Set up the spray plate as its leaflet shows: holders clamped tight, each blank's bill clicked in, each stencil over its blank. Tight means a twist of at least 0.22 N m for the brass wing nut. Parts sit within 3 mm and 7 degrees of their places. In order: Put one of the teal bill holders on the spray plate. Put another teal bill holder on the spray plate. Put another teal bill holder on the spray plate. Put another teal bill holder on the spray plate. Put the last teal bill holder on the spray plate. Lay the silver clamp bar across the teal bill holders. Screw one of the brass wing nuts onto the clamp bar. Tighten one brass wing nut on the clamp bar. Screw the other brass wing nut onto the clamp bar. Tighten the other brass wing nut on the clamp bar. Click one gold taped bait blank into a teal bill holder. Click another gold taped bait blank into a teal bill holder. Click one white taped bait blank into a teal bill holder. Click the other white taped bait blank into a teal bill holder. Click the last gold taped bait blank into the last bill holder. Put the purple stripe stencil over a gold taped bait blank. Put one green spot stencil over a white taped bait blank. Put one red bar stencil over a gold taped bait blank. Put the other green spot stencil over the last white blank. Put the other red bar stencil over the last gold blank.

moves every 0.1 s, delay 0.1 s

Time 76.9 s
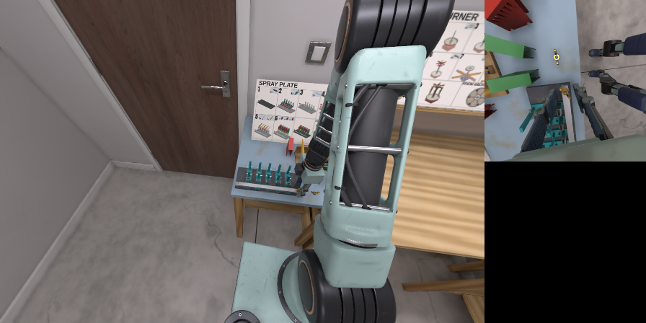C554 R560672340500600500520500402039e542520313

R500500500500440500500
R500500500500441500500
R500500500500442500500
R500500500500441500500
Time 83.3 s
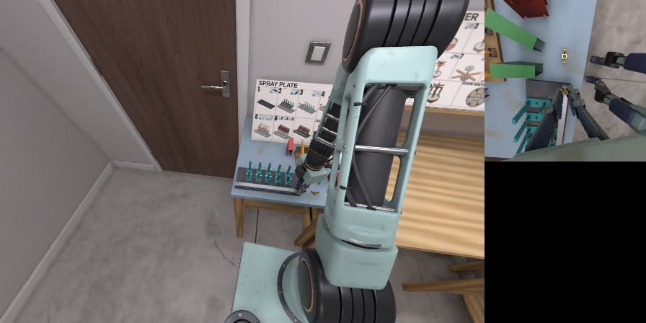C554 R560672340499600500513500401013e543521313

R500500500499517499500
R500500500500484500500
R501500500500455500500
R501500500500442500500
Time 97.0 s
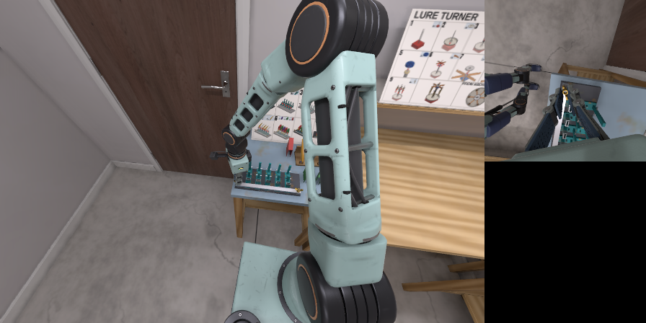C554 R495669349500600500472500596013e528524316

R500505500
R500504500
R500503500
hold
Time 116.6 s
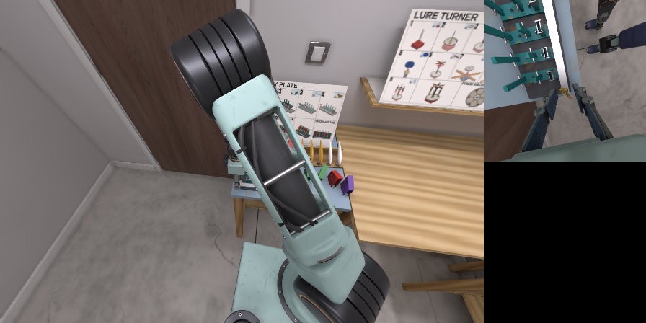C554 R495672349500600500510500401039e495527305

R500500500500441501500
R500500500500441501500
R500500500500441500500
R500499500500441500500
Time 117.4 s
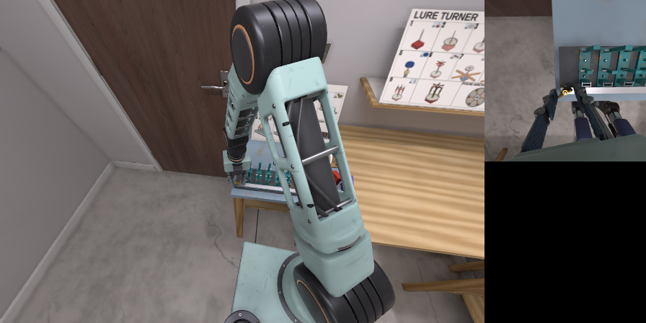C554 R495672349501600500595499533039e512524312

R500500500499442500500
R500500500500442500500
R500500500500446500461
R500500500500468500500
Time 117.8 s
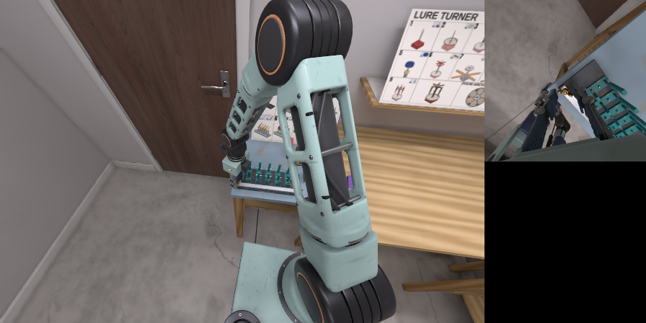C554 R495672349501600500534499594039e520525316

R500500500500496500500
R500500500500525500500
R500500500500547500500
R500500500500556500500
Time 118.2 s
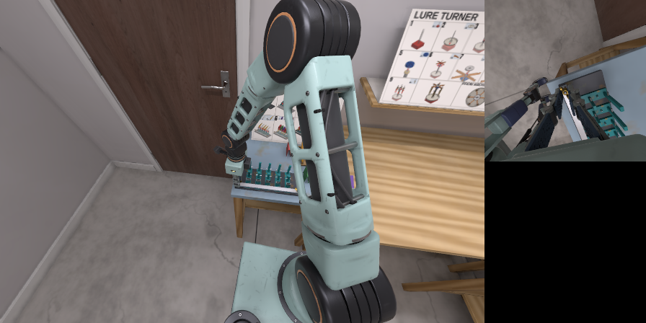C554 R495672349501600500541499591014e518525315

R500500500500557500500
R500500500500556500500
R500500500500556500500
R500500500500557500500
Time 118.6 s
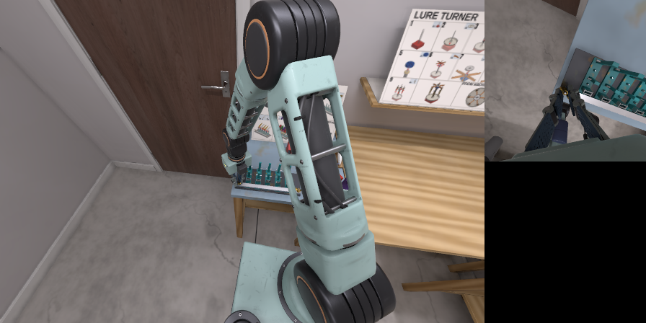C554 R495672349500600500596500528013e510525312

R500500500500556500500
R500500500500556500500
R500500500500556500500
R500500500500557500500
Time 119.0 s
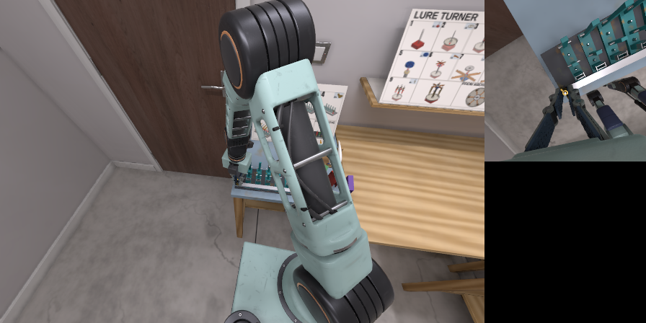C554 R495672349500600500584500446013e503525308

R500500500499557500500
R500500500499556500500
R500500500500553499526
R499500500500537499500
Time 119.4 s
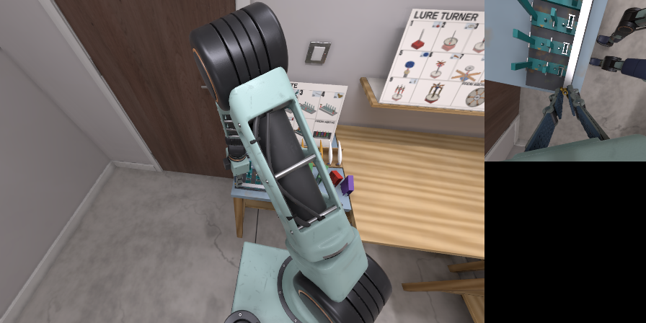C554 R495672349499600499513500401013e495527304

R499500500500516499500
R500501500500484500500
R501500500500455500500
R501500500500443500500
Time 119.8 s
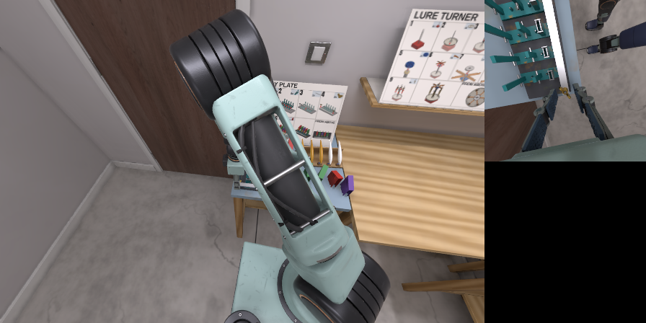C554 R495672349500600500511500401039e496527305

R500500500500441500500
R500500500500440500500
R500500500500441501500
R500500500500441501500
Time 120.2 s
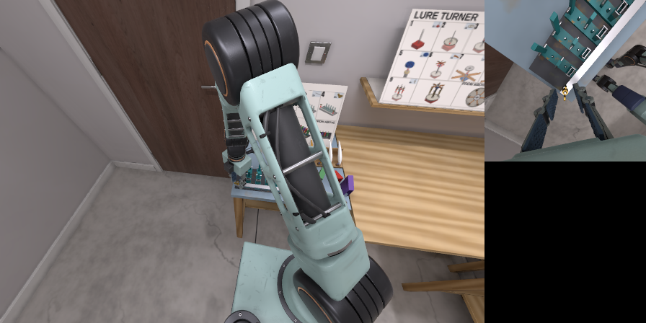C554 R495672349500600500578499437039e502525308

R500500500500441500500
R500500500500442500500
R500499500500442500500
R500500500500441500500
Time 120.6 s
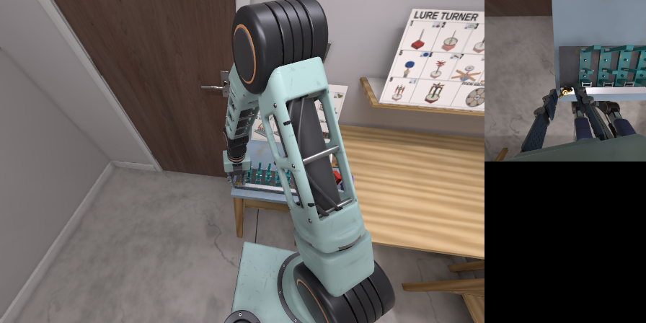C554 R495672349500600500595500533039e512525313

R500500500500442500500e516501507
R500500500499442500500
R500500500499446500461
R500500500500468501500
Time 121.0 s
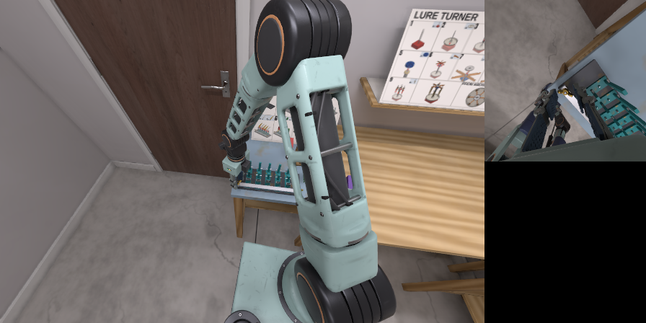C554 R495672349501600500535500594039e520525316

R500500500500495501500
R500500500500524500500
R500500500500545499500
R500500500500553499500
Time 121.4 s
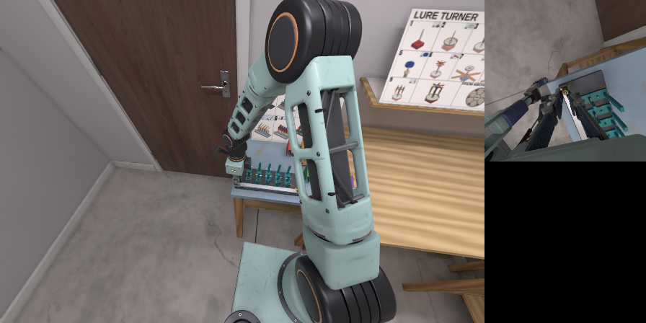C554 R495672349500600500540500591014e518525315

R500500500500554500500
R500500500500554500500
R500500500500554500500
R500500500500554499500
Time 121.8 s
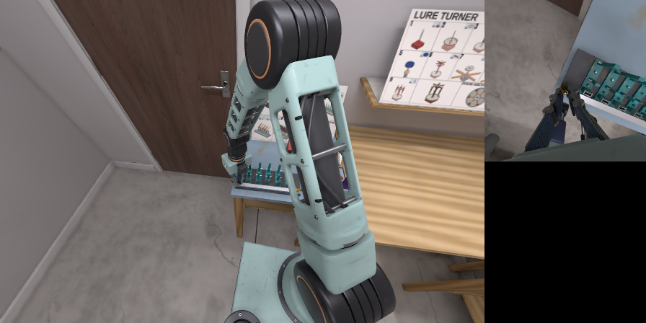C554 R495672349500600500595500533013e511525312

R500501500500554499500
R500501500500554500500
R500501500500554500500
R500501500500553500500
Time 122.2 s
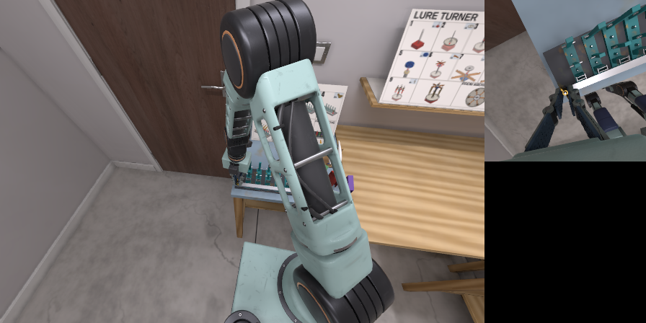C554 R495672350500600500588500453013e503525309

R500501500500554500500
R499501500500554499500
R499501500500550499500
R499501500500531500500
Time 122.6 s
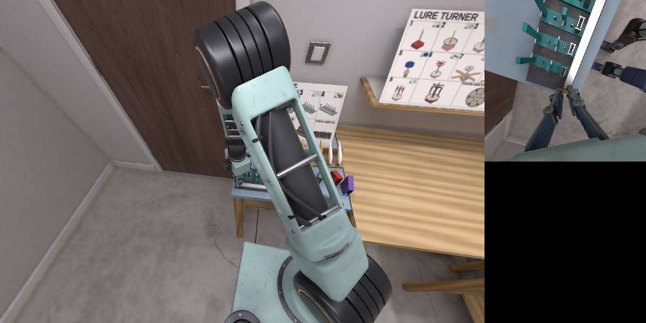C554 R495672349500600500526500403013e495527305

hold
R499501500500501500500
hold
hold
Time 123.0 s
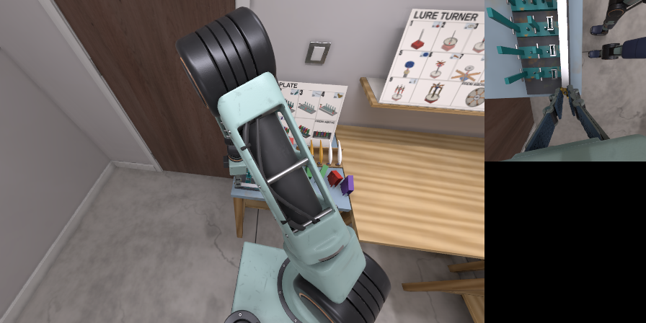C554 R495672349500600500508500400013e494527305

R499501500500505500500
R499501500500510500500
R499501500500512500500
R499501500500512500500
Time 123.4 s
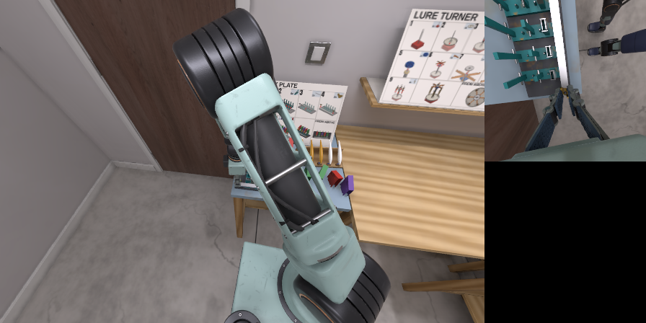C554 R495672349500600500495500400013e493527304

R499501500500513500500
R499501500500513500500
R499501500500513500500
R499501500500513500500
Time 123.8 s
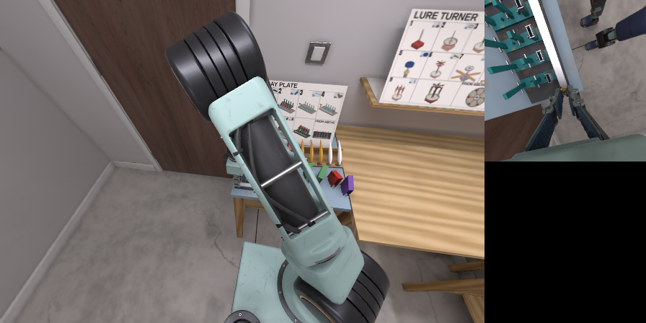C554 R495672349499600500475500403013e491528303

R499501500500513500500
R499501500500512500500
R499501500500513500500
R499501500500513500500e492504496
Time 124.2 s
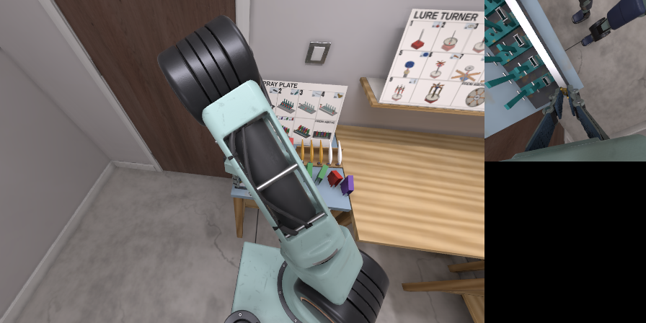C554 R495672349499600500459500409013e490528302

R499501500500509500500
R499501500500506500500
R499501500500505500500
R499501500500505500500
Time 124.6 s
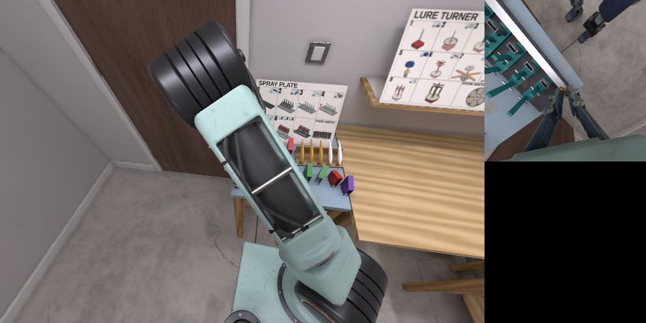C554 R495672349499600500448500415013e488529301

R499501500500505500500
R499501500500505500500
R499501500500505500500
R499501500500505500500
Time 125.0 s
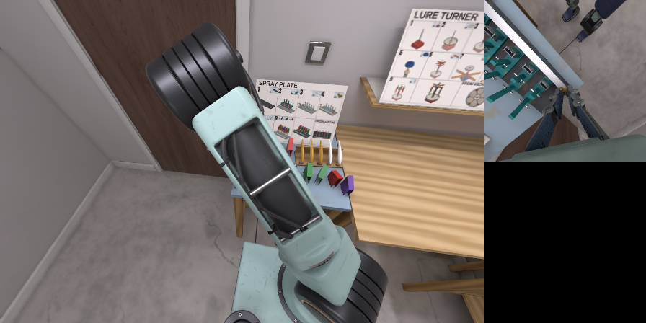C554 R495672349499600500441500419013e487530301

R499501500500504500500
R500500500500500500500
hold
hold
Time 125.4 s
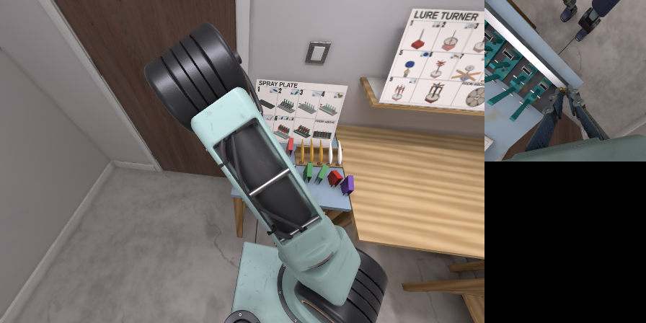C554 R495672349499600500440500420013e487530300

hold
hold
R500500500500499500514
R500500500500499500511
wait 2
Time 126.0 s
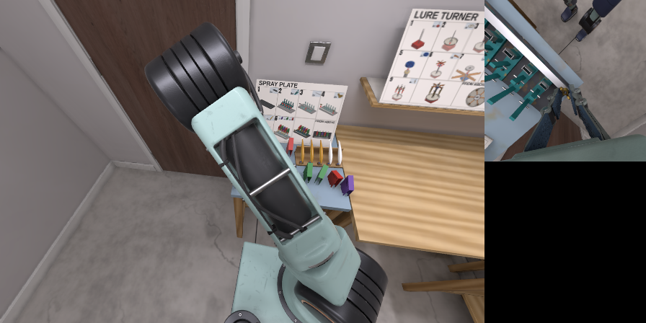C554 R495672349499600500440500420024e487530301

hold
hold
R500492500
R501483500500499500500
R504473501500495500500
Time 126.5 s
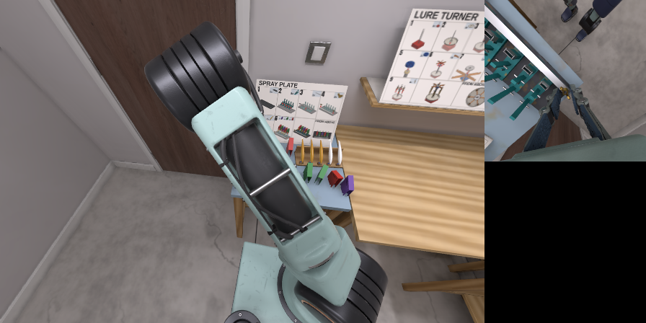C554 R495671349499600500440500420024e487529300

R510469504500490500500
R520473508500484500500
R531479512500480500500
R541487516500475500500
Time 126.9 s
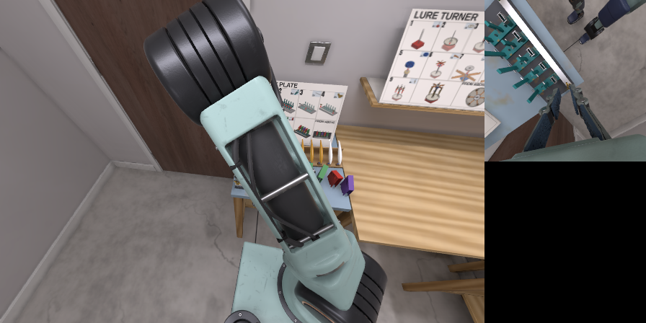C554 R502658352499600501457500410024e496520296

R546493518500471499500
R549496518500467499500
R548496518500464500500
R550497519500463500500
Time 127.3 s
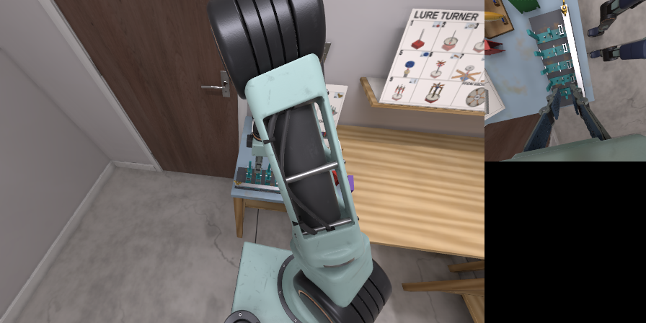C554 R522654359500600500501500400024e511518304

R549497519500462500500
R548498518500461500500
R549497518500462500500
R549497518501463500500
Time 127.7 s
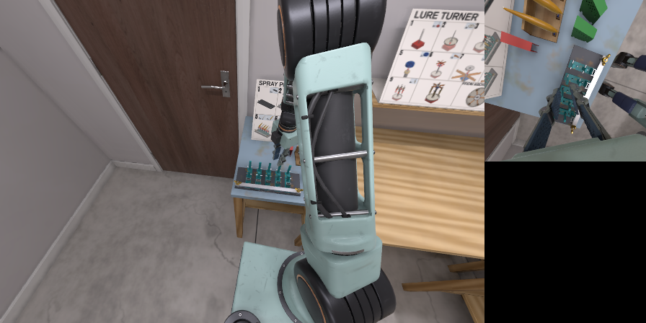C554 R543653367499600499556500417024e527520311

R549497519501463500500
R549498519501465499500
R549498519501468499500
R547501517500472500500e529514511
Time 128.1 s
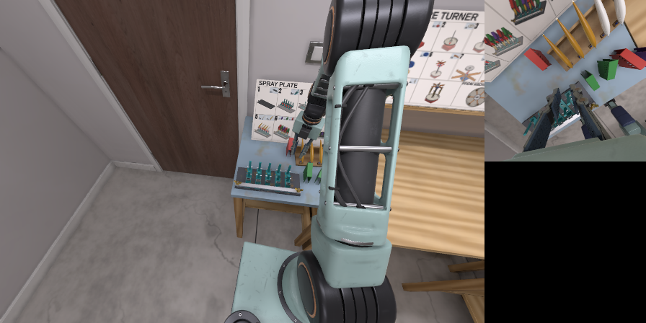C554 R563652374500600500588500453024e539522315

R544505516500476500500
R532511512501483500500
R520515508501489500500
R509512504501494499500
